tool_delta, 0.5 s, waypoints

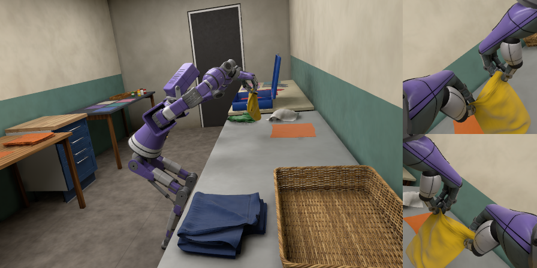R 282 286 1785, 27 96 5, 96 -28 9, 0, tips 17 43 122, 21 58 125, 4 57 124, -13 55 121. L 303 285 1885, 23 96 -16, -86 28 44, 0, tips 16 -42 122, 21 -57 125, 4 -56 124, -12 -53 122. Base. Camera 608, -3 28 96, 99 12 0

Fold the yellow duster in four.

R500500501501501499500t500505498i500495498m500499500r500500500 L500499501499500499500t501492497i500507497m500501499r500499500 B515415501
